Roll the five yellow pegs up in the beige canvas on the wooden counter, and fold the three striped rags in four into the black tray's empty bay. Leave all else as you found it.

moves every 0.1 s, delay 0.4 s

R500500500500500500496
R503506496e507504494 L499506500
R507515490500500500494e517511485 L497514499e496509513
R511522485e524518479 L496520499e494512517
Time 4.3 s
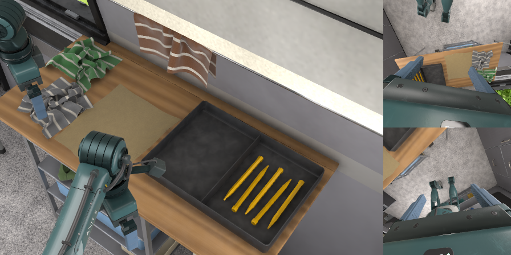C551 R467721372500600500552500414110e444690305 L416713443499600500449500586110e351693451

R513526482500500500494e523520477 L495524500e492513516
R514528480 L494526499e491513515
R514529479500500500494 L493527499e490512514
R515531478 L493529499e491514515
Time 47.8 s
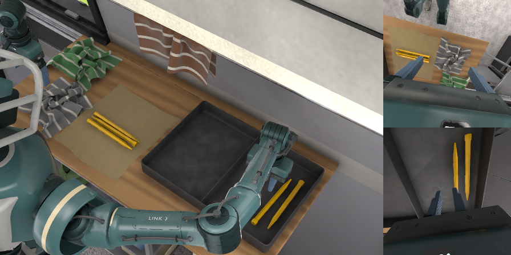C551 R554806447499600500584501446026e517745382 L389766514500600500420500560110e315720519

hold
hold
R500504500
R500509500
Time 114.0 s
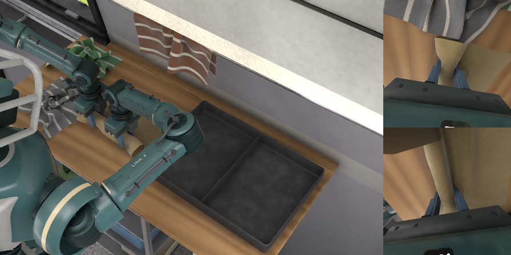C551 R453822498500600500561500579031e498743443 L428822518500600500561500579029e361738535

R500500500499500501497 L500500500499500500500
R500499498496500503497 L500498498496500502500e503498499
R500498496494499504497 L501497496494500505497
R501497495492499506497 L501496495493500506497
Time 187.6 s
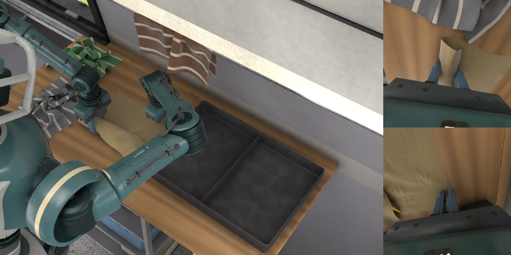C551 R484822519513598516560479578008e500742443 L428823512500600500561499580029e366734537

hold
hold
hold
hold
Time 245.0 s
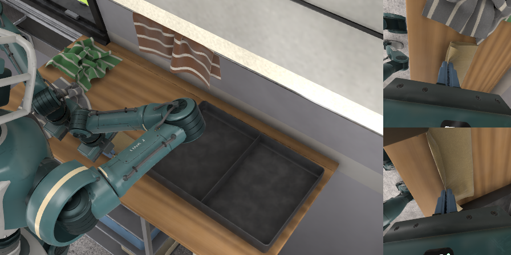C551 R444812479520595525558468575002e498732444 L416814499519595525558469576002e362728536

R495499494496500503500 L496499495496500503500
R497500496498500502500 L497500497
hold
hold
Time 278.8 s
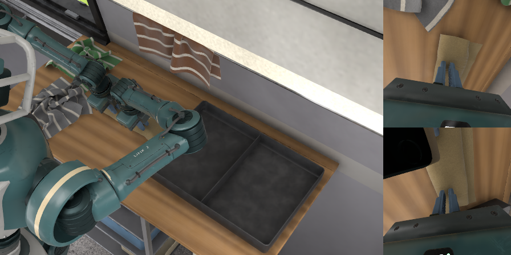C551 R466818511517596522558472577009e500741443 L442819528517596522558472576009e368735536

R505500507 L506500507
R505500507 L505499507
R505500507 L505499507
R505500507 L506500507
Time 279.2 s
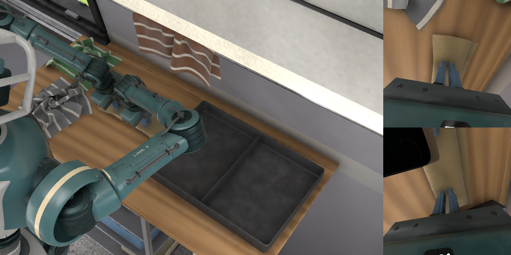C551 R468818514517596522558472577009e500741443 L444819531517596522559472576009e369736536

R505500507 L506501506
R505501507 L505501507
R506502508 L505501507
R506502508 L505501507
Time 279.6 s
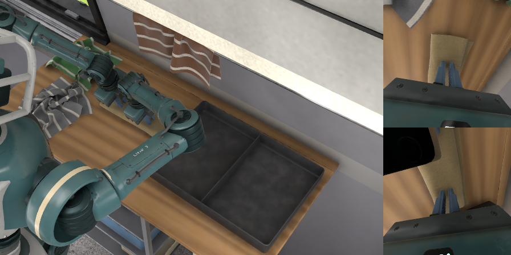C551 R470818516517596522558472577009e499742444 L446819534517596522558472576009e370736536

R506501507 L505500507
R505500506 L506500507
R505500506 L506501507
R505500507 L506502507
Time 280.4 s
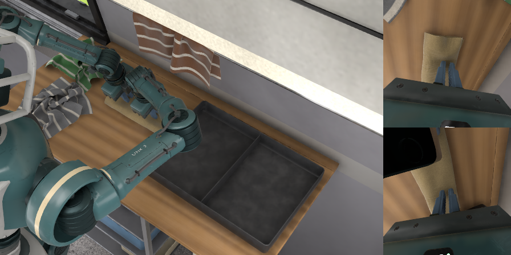C551 R475818523517596522558472577009e497744446 L451819540517596522559472576009e373738535

R506499507 L505500507
R505499507 L505500507
R505500507 L506501507
R505501507 L506501507
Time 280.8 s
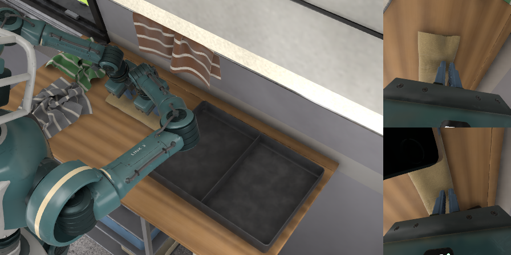C551 R477818526517596522558472577009e496744447 L454819543517596522559472576009e375739535

R505501506 L505502506
R503501504 L503502504
hold
hold
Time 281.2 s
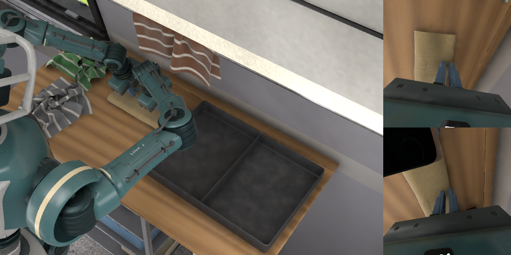C551 R480818529517596522558472577009e494745449 L456819546517596522559472576009e377740534

hold
hold
hold
hold
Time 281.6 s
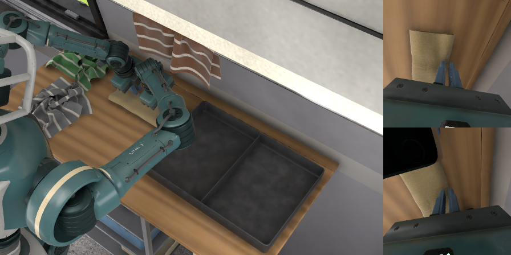C551 R481818531517596522558472577009e494746449 L457820548517596522559472576009e378741533

hold
hold
hold
R501498500 L499497500
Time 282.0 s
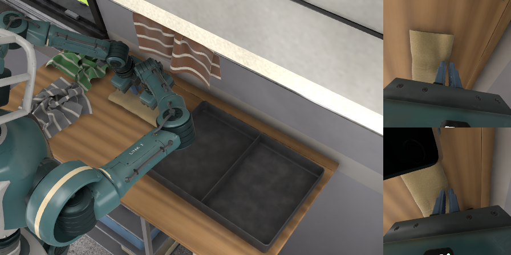C551 R481818531517596522558472577009e494746449 L457820548517596522559472576009e378741533

R500495500 L499493500
R500492500 L499490500
R499491498 L499489498
R496492495 L497491495
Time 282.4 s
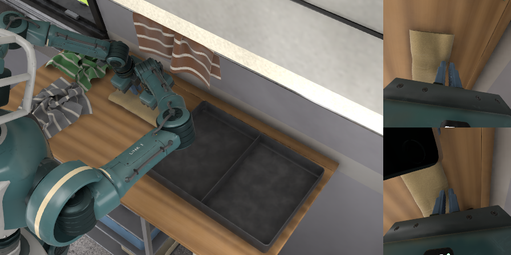C551 R481818531517596522558472577009e494746449 L457820548517596522559472576009e378741533

R494494493 L494494492
R493496490 L491497490
R491498488 L490499488
R490501487 L490501487
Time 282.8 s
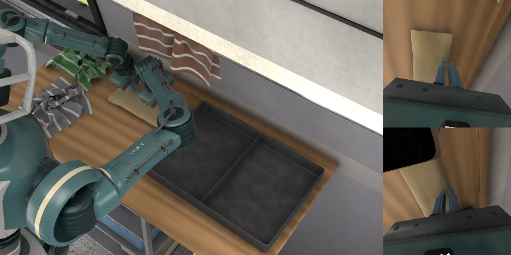C551 R481815530517596522558472577009e494744449 L457816548517596522559472576009e377739534

R491503488 L491503488
R494505492 L494506492
R497507496 L497508496
R499509499 L499509498e503501499
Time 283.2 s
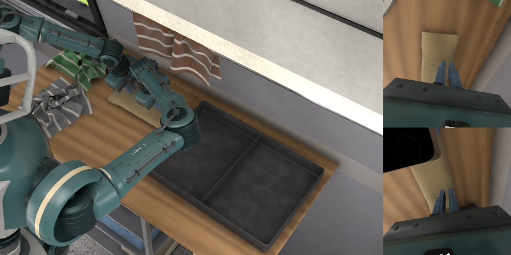C551 R478813527517596522558472577009e497743447 L454814544517596522559472576009e373737535

R499509499e499502501 L500509499
R499506499e499499501 L500505500
hold
hold
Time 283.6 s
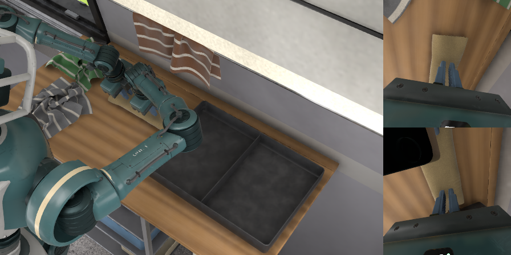C551 R475815522517596522558472576009e498743445 L451816540517596522558472576009e372738535

hold
hold
R500501501
L500501500
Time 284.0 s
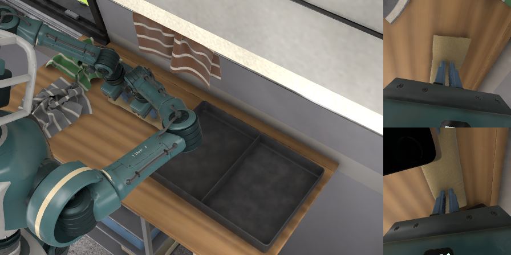C551 R475818522517596522558472576009e497744446 L451819540517596522558472576009e372738535

R501502500 L501502500
R501502500 L501503501
hold
R500502500 L500502500
hold
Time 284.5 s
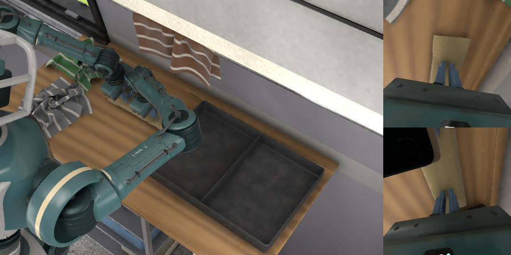C551 R475818522517596522558472577009e497744446 L451819540517596522558472576009e372738535

hold
L500502501
hold
hold
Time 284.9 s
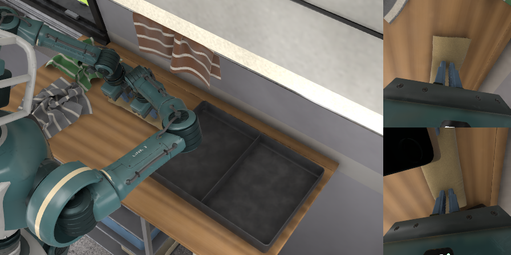C551 R475818522517596522558472577009e497744446 L451819540517596522558472576009e372738535

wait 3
R501503502 L501502502
R503502504 L503502504
R505502506 L505502506
R505501507 L505502507
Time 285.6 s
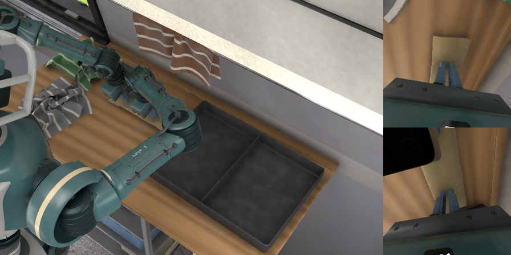C551 R475818522517596522558472577009e497744446 L451819540517596522559472576009e372739535

R505501506 L505501506
R505501506 L504501506
R505500506 L505501506
R505500507500501500500 L505500507
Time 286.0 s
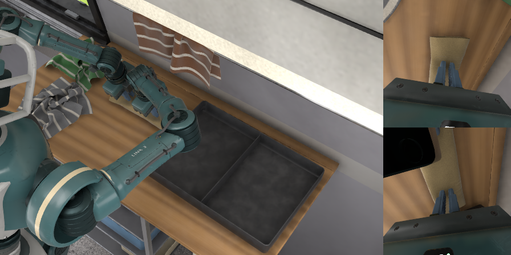C551 R476818524517596522558472577009e497744446 L452819542517596522559472576009e373739535

R505500507 L505500506
R505500507500500500500 L505500506
R505500506 L505500507
R505500506 L505500507
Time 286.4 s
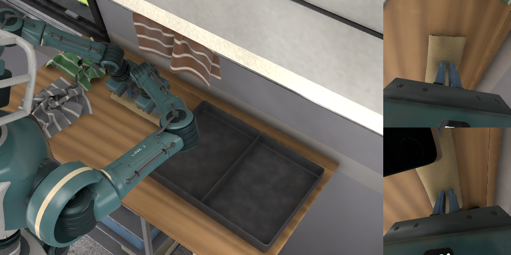C551 R478818527517596522558472576009e496745447 L454819544517596522559472576009e375740534

R504500505 L504500505
hold
hold
hold
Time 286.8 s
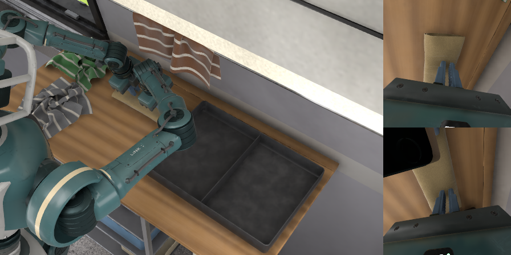C551 R480818530517596522558472576009e494746449 L456819547517596522558472576009e377741534

R499491500500500500505 L499491500500499499505
R498482499501500499500 L497482499
R497480497 L495479498500498499500
R496484495500500500505 L493483497500497499505
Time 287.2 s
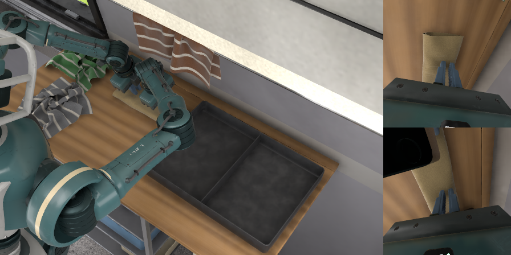C551 R481818531517596522558472576009e494746449 L457819548517596522559472576009e377741534

R493488493499500501500 L489485496499495499500e488488503
R490490490499501501506 L483486495497493500506e486486503
R486491487499501502500 L478487495497492500500e481490504
R484492484498501502505 L474489494497491500505e477491504
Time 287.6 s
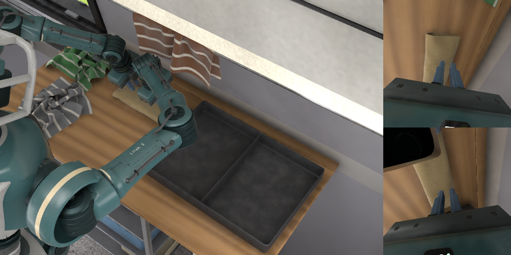C551 R480811530518596523558471576018e495743448 L456812547518596523556471578018e375738534

R482492482498501502500 L470489494497491500500
R479494481498501502506 L466490493496491500506
R478494480498501502500e502490497 L465490493496491499500
R478494480498501502505e501490498 L465491494496491499505
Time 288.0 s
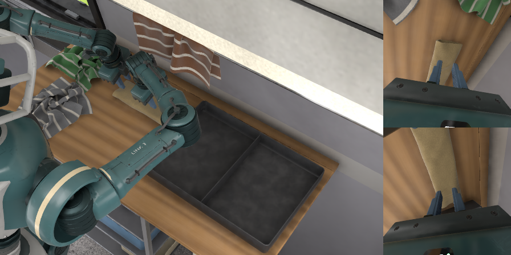C551 R475807525516596521560474576029e497740446 L448806545516596521547474584029e368733536

R479494481498501502500 L466492494496491500500
R480494482497502502500 L467493495496490501500
R482493483497503502500 L468493497497490501500
R481493484498503502503 L468494497497490501503
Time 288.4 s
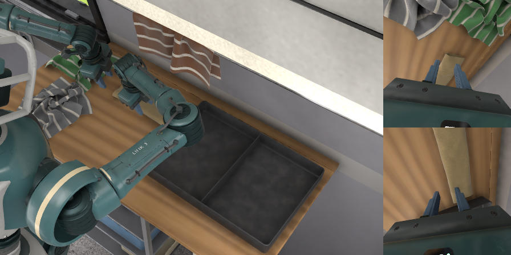C551 R466804516514597518561477576040e498736444 L433801542514597518535478591040e355730537

R481493484498503503500 L469494497496490501500
R482493485497503503500 L470494498496490501500
R483494485497503502500 L470495498496490501500
R482495486498503502503 L470495499497490501503
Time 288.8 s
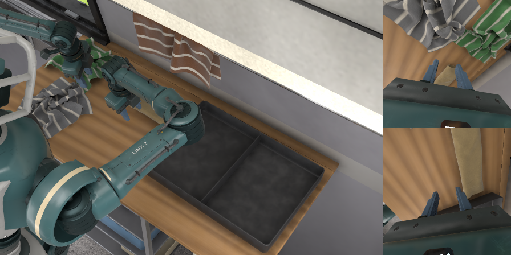C551 R457801508512598515565481574044e499734444 L418798540511598515521483596044e341729537

R484495486498503502500 L471495499497491501500e475500491
R485495487497503502500 L473496499497492501500
R485495488498502502500e497495502 L474497500497492501500
R486496489498502502503e497495502 L475499500497492501503
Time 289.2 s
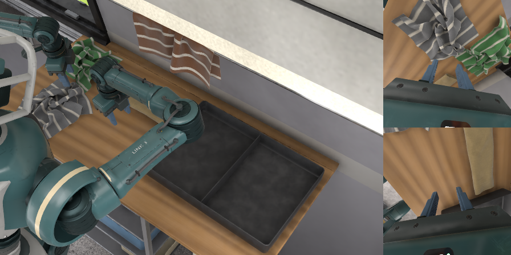C551 R449798502509599511568486572047e498733444 L405796539508599511506488599047e328729534

R487496490498502502500e498498502 L477498501497493501500
R489497491498502502500e499498501 L480499501498494501500
R493499494 L488500500499496501500
hold
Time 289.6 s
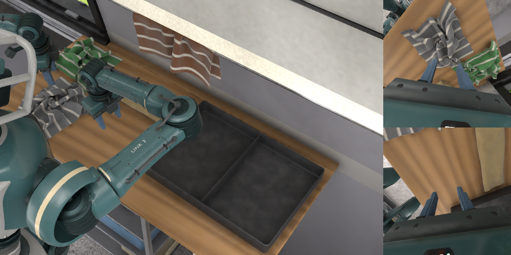C551 R443796496506600508571490569050e497731445 L393794539506600508493493599050e317731530

hold
hold
hold
hold
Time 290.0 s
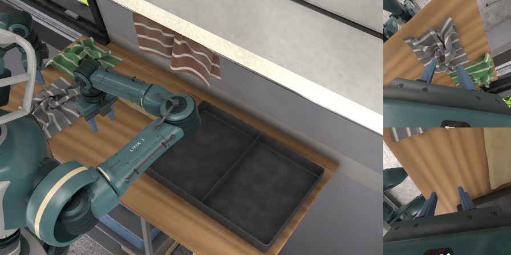C551 R439795493504600505573493568050e496730446 L386794539504600506486495599050e310733527

L501500500 B500501500
L503500498 B500503500
L504500497 B500505500
L505500496 B500506500
L506500495 B500508500
L508500494 B500510500
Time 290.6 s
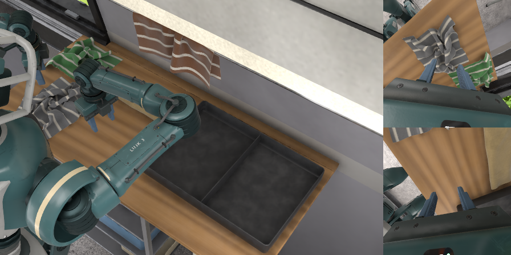C551 R439795493504600505573493568050e496730446 L386793539504600506486495599050e310732527

L509500493 B500512500
L509500492 B501513500
L510500491 B501514500
L512501491 B500514499
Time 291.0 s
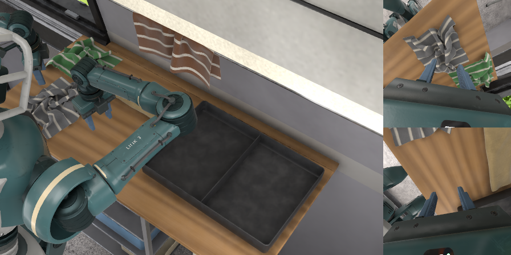C551 R436795495504600505573493568050e494730447 L386793539504600506486495599050e310732530

L512500491 B500515499
L512499490 B500516500
L513500490 B500516500
L512501490e514493504 B500516500
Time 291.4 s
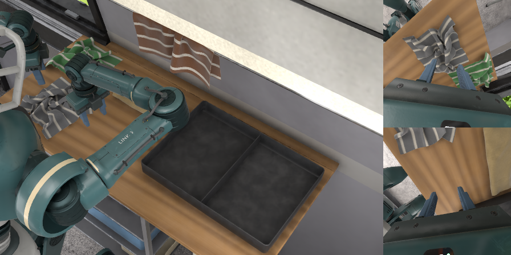C551 R432795499504600505573493568050e490730451 L386793539504600506486495599050e310731535

L512500490 B501515500
L512499491 B501515500
L512500491 B500514500
L510500492 B500514500
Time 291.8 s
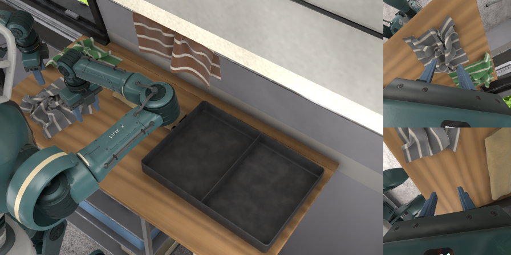C551 R426795503504600505573493568050e484730455 L386794539504600506486495599050e310729542

L509500492 B500513500
L509500494 B500511499
L508500494 B500509499
L506500495 B500508500
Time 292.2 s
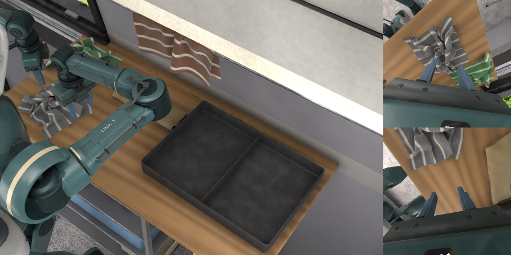C551 R421795507504600505573493568050e479730459 L386794539504600506486495599050e311727547

L504500496 B500506500
L503500498 B500504500
hold
L501500499
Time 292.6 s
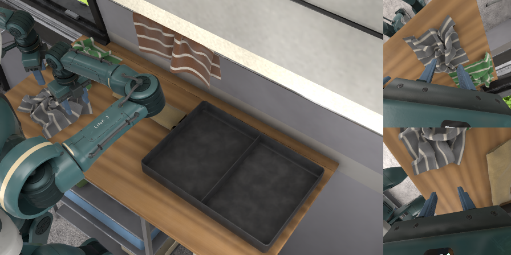C551 R418795510504600505573493568050e475730462 L386793539504600506486495599050e312726552

hold
hold
hold
R502500504500502500497 L500501505500504500500
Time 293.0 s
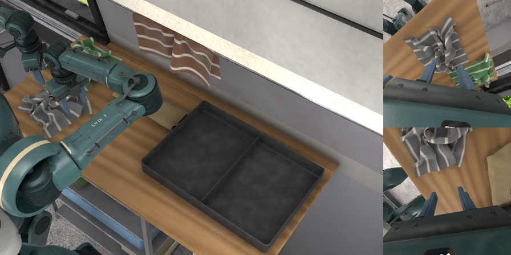C551 R417795511504600505573493568050e474730463 L386793539504600506486495599050e312726553

R503501508499504501494 L501501510499509501497
R503503510499506501500 L501503513499511501500
R504504510499507501497 L501504513499512501500
R504505511499507501500 L501506514499513501500
R503506512499507501496 L502508515500514502500
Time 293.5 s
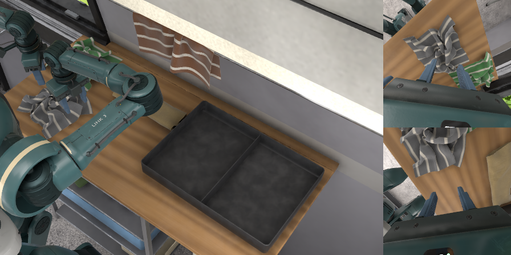C551 R417795511504600505574493567048e474731463 L386794540504600506489495599050e312726553

R503508513499507501500 L503511516500515502500
R503510514499507501496 L503513516499515501496
R503511514499508501500 L503514515499515501500
R502512513500508501497 L503514515499515501495
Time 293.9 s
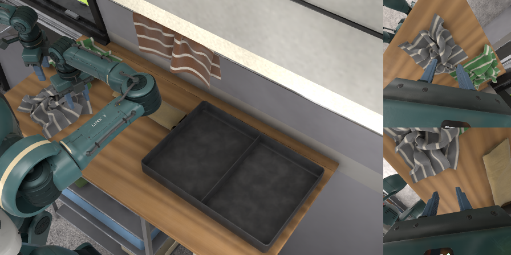C551 R418796516503600503580496559041e472732465 L387795545503600503507497600047e312728553

R502513513500508501500 L504515515499514501500e509504502
R502514513499507502500 L504516514499514501500
R500516512499508503500 L504518513499514502500
R500519510499508503497 L504520512499512502500
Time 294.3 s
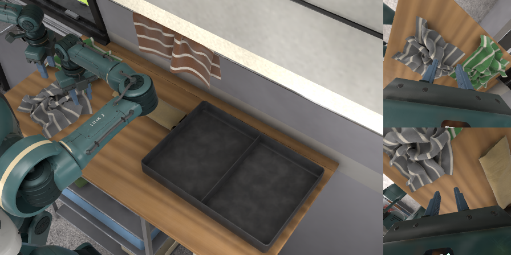C551 R420800522502600501587498550033e470736467 L388801552502600501529498596043e314731554

R500521510499508503500 L504521511498511501500
R499520509499507503500 L503520509498510501500
R499512505 L502512505
hold
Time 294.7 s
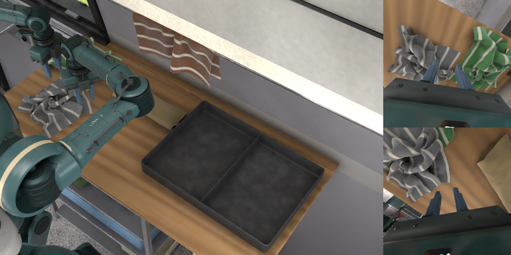C551 R420807527499600500592501539030e468740470 L390808558499600499549501587041e318734555

hold
hold
R500503501e499498501 L500503501
R500506501 L500506501
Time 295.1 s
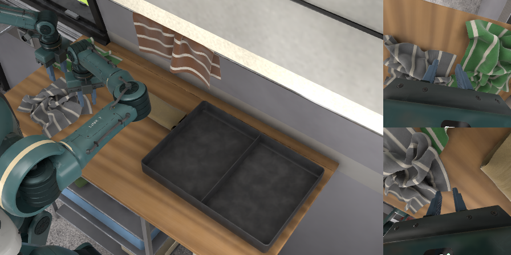C551 R420814531495600498595506530027e466746471 L391816562497600496560505580041e322738556

R499508501 L499508500500501500500
R499509500 L499509500
R500510500 L500510501500500500500
R500510501 L500509501
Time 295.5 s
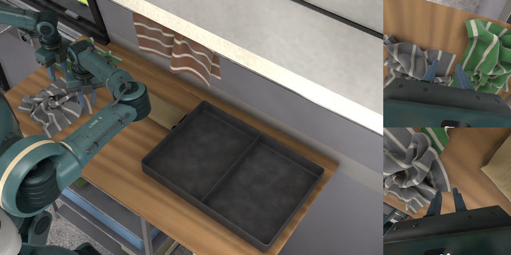C551 R420815531495600499595505530027e465746471 L391816562497600497560504580041e322738556

R500509501 L500508501
R500507501 L500506501
R500504500 L500503501e502498500
L500501500
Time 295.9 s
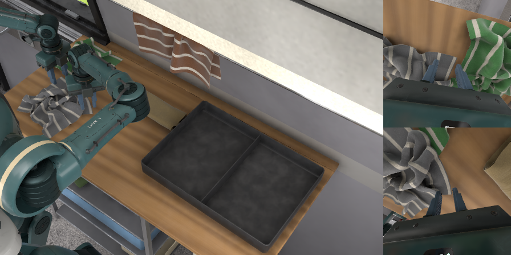C551 R420819531495600498595505530027e465748472 L391820563497600497561504579041e322740556

hold
R500500500
hold
R500501500 L500502500
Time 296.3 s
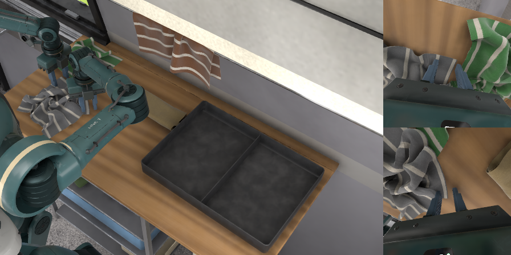C551 R420822531495600498595505530027e464749472 L391823563497600497561504579041e323741556

R500503500 L500503500
R500504500 L500503500
R500504500 L500503500
R500504500 L500503500
L500504500
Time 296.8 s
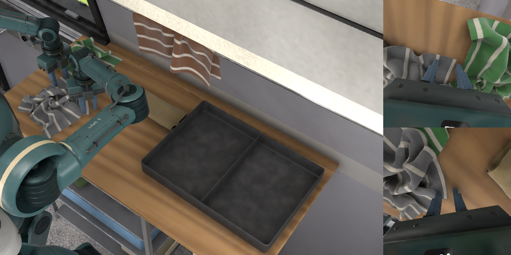C551 R420822531495600499595505530027e464750472 L391823563497600497561504579041e323741556

L500504500500500500497
hold
hold
hold
